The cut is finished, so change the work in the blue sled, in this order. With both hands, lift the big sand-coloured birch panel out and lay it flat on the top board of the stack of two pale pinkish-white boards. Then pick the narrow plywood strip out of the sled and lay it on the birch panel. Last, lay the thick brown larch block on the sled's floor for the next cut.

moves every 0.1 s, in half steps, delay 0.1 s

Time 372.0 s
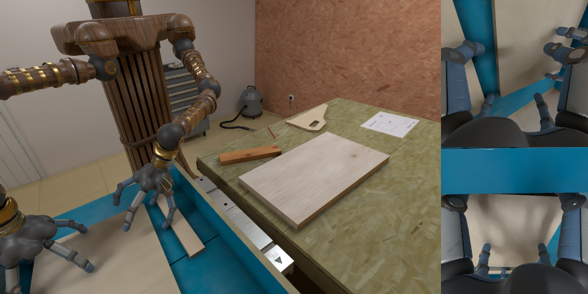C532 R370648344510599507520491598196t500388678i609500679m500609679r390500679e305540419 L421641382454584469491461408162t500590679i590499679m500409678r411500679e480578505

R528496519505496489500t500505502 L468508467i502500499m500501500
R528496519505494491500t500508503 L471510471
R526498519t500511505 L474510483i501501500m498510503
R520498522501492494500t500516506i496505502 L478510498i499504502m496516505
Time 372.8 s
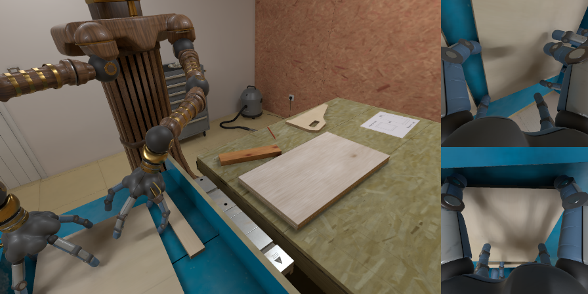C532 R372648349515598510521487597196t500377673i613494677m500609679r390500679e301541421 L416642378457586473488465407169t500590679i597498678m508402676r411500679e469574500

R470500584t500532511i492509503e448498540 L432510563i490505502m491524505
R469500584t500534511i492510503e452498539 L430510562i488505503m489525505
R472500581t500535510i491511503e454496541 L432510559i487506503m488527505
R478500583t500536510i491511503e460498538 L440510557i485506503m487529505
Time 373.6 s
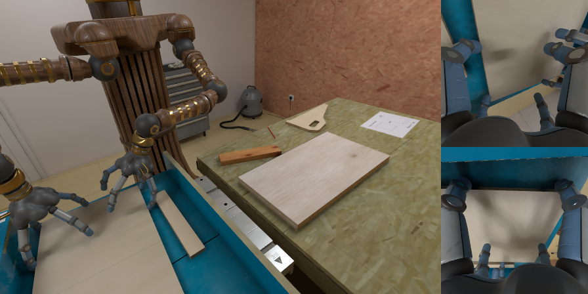C532 R355647375516598509521488597196t500384676i612500678m500609679r390500679e280533440 L400642405458587474488466407168t500590679i595499678m506402677r411500679e488583511

R479500589t500539509e500424520 L432508557i482507502m482536503
R481502588t500540509i488508504e513410513 L434508557i481508502m481538503
R481500588t500541509e517416512 L435508555i481508502m481539503
R479500591i487508504e521426512 L433506555i481508502m481540502
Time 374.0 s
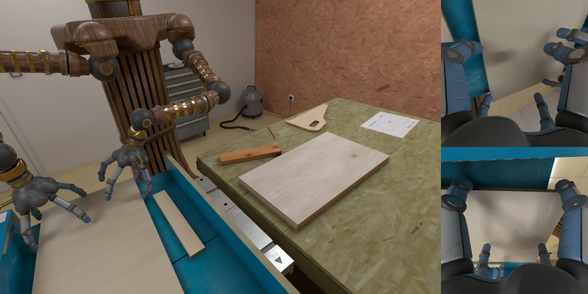C532 R346647388516598508521489597196t500385677i613500678m500609679r390500679e279517447 L391642419458587474487466407168t500590679i593498678m503403677r411500679e492586514

R479500591t500541508i486508504e521436512 L433506555i481509503m481542502
R481500590t500542508i485508504e517446512 L433506551i481509502m482543501
R486500582i484508505e515460508 L440504542i481509503m482544501e492548521
R494500573t500542508e513474505 L447504534m483545501
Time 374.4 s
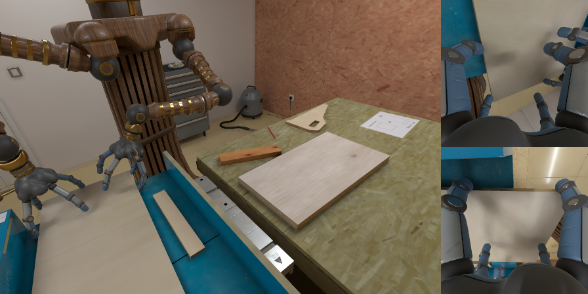C532 R337647401516598508521489597196t500386677i613500678m500609679r390500679e283500451 L382642433458587474487465407167t500590679i591498678m500403678r411500679e494589516

R504500556t500542508i483507505e506490499 L459504516i481510502m483546500
R510500541i482507505e502502496 L471504507i481510502m483547500
R504498524t500542508e501506494 L491502507i481510502m484548499
R495496515t500542508i482507505e500506496 L509498513m484547499
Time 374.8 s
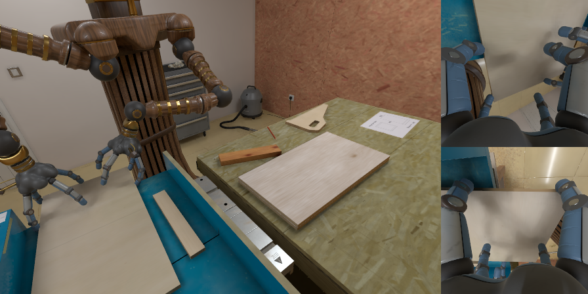C532 R333647408516598508521488597196t500387678i612501678m500609679r390500679e285494453 L378642440458587473487465407165t500590679i590500679m499405678r411500679e494591517

R495496511i484506505e498508496 L513496513m487544498
R497496510t500532504i488503504e495512494 L511492509i489504500m489539496
R501498514t500525503i493502502e495512494 L502492504i495503500m490533496
Rt500519502i497501501 Li502502499m490526496
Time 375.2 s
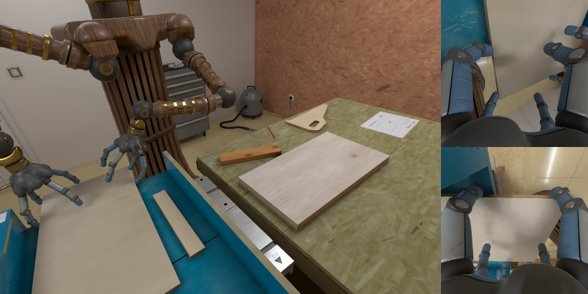C532 R330646406517598509520487597185t500405683i600506682m500609679r390500679e286493453 L382642443455585471488462408147t500590679i575508681m493423681r411500679e499595523

Rt500515502i501500500 Li512493499m491521497
Rt500511501i503499499 Li515491499m492518497
Rt500509501i505498498 L496496496i512492499m493516498
Rt500506501i506498498 Lm493513498
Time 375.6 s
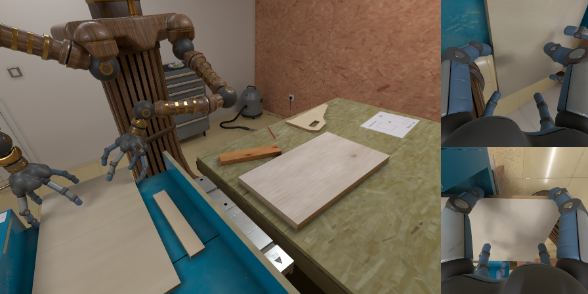C532 R330646406517598510520487597185t500405683i600505682m500609679r390500679e286493453 L382642443454584471488462408146t500590679i583503680m492425680r411500679e500595523

Rt500505501i507496498 Li504498499m494511498
Rt500503501i506496498 Li504498499m496508499
Rt500502500 Lm497506499
Rt500501500i503499499 Li504499500m498504500
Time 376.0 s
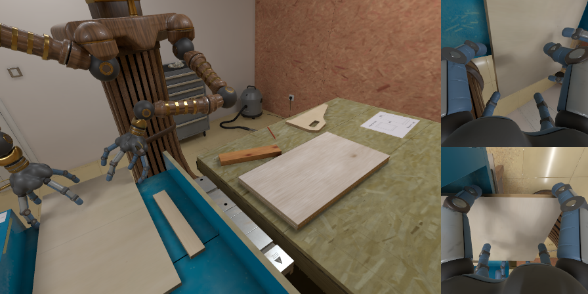C532 R330646407517598510520486597189t500400682i607501680m500609679r390500679e286493453 L382642443454584470489461408147t500590679i588501679m492424680r411500679e500595523

R505500508t500499500 Li504499500m499501500
Rt500498500 Lm500499500
Rt500498499 Lm501497500
Rt500497499 Lm501495500
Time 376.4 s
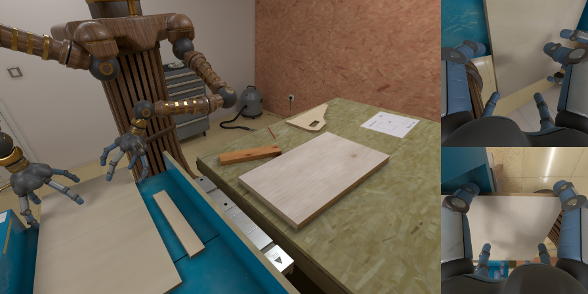C532 R330646407517598511519486597194t500396681i610500679m500609679r390500679e286493453 L382642443454583469490461409148t500590679i589500679m493422680r411500679e500595524

Rt500497499 Lm502493500
Rt500497499 Li503500499m505492499
R502498502 L502502498500500500500m506493499
R507498493t500498499 L505502491
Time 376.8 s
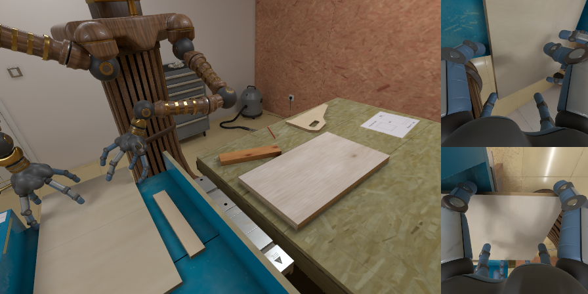C532 R331646408517598512518485597196t500392679i610500679m500609679r390500679e286494453 L382642442454583469491461409156t500590679i590500679m497414679r411500679e500596524

R516498476502500498500e491528489 L513502474504500496500i504500500
R526496461e484544486 L523504455507500491500
R536496442504502496500e484558478 L533506434509502487500m500499500
R543494429503502494500e491564467 L540508419510502485500i503499500
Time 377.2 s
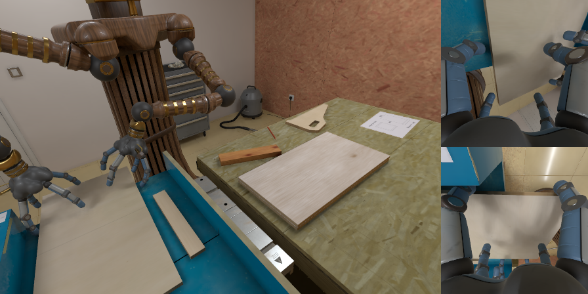C532 R335646401519597513518484597196t500390678i610500679m500609679r390500679e284498451 L386642435459587472488465407159t500590679i590500679m500411679r411500679e498592520

R546494423503502494500e506558457 L545510413510502485500
R548494421503502494500e521550450 L545510413510502485500
R550494420501502494500e529546447 L545510413510502485500
R548494423501502494500t500500501e531548447 L545510415508502485500i505500500
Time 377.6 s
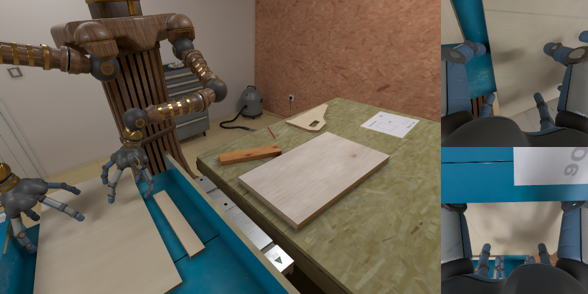C532 R345645383523596516519480596196t500390678i610500679m500609679r390500679e285510443 L396645416469593481483475405161t500590679i589499679m499410679r411500679e488581510

R543494429503502494500e531546451 L542510421508502485500
R540494438e533540454 L537508428507502485500
R536496444502502496500e532540458 L532508436505500489500
R531496453502502496500e523544467 L529506447505500491500i503501500
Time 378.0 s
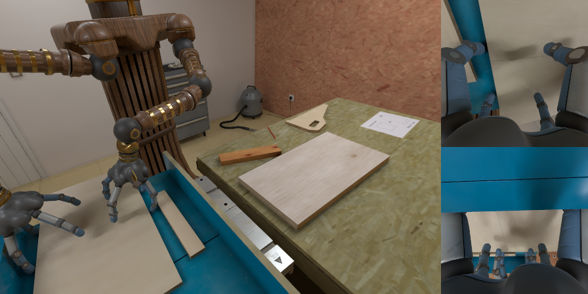C532 R355644368527595517519477595196t500390679i610500679m500609679r390500679e292518432 L405647399480597488479484404160t500590679i591499679m500410679r411500679e471572501

R521496470t500500499e510546479 L521504466503500494500
R510498485500500498500e501536490 L508502485500500496500
Re499524494 L504500498i501502500
hold
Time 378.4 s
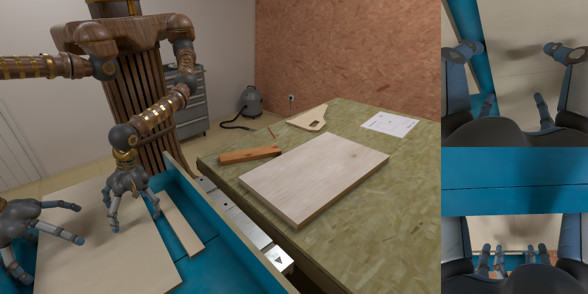C532 R359644361529594518520476595196t500391679i610500679m500609679r390500679e294525428 L408647392485598491478488403160t500590679i592500679m500410679r411500679e456568497

R500496504 Li499501500
hold
R498498502 Li499500500
Li498500500
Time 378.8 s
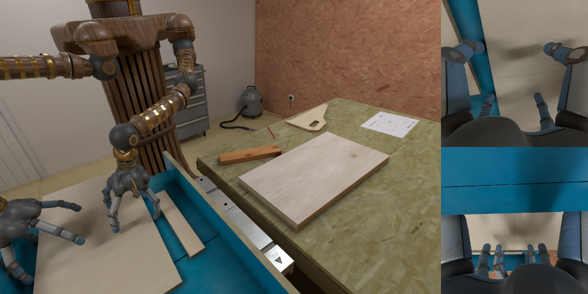C532 R359644361529594518519476595196t500390678i610500679m500609679r390500679e294525429 L409647392485598490478487403160t500590679i592501679m500410679r411500679e456568497

hold
R498498502 L496500504i498499500
hold
R498498504 L498500504500500500500
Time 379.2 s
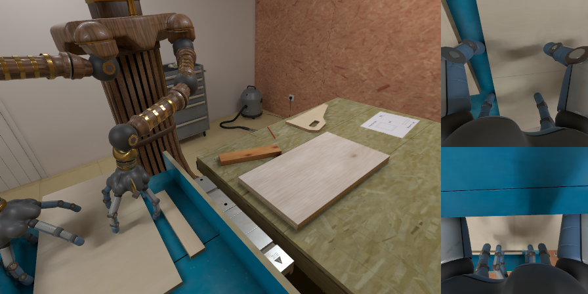C532 R359644361529594518520476595196t500390678i610500679m500609679r390500679e294525429 L408647392485598490478487403161t500590679i591500679m500410679r411500679e456568497

hold
Li498500500m500501500
hold
Le488492497
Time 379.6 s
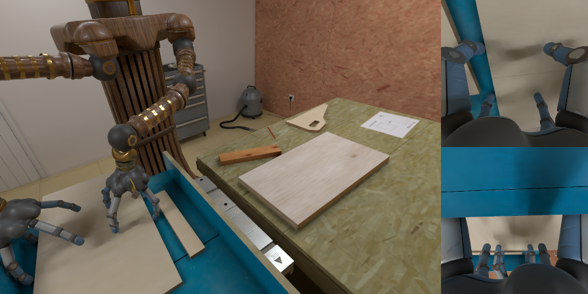C532 R358644361529594518520476595196t500390678i610500679m500609679r390500679e294525429 L408648392485598491478488403161t500590679i590500679m500410679r411500679e455568497

Li499499500e489478495
L498498504m500501501e487474493
Le485476493
Li499499501e485478493
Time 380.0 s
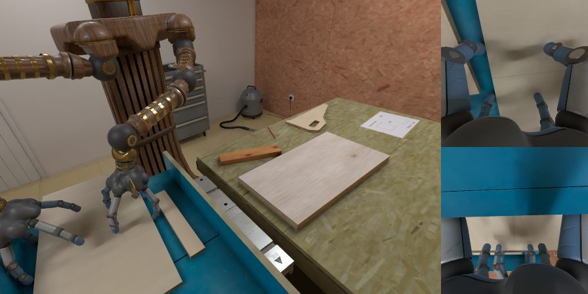C532 R358644361529594518520476595196t500390678i610500679m500609679r390500679e294525429 L408648392485598491478488403160t500590679i589500678m501410679r411500679e455564496

Li500500501e485480495
Lm499501500e483482494
Le481482494
Li500501500e481484496
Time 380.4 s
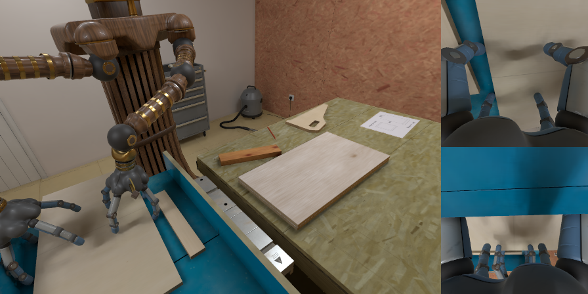C532 R358644361529594518520476595196t500390678i610500679m500609679r390500679e294525429 L408648392485598491478488403160t500590679i589500679m500411679r411500679e455558495

Le479484496
Le477486496
Li501501500e476486497
Le476490497
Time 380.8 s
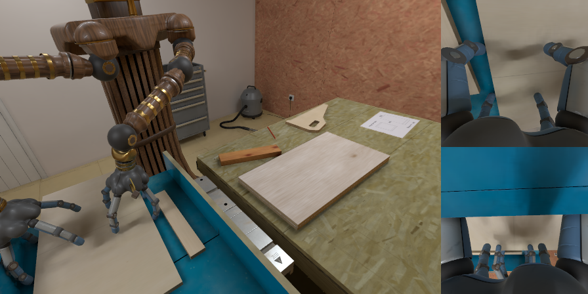C532 R358644361529594518520476595196t500390678i610500679m500609679r390500679e294525429 L408648392485598491478488403159t500590679i589500679m500411679r411500679e453552494

Li501501499m500499500e476494497
Rt500500501 Le474494497
Le476494499
Li500499500
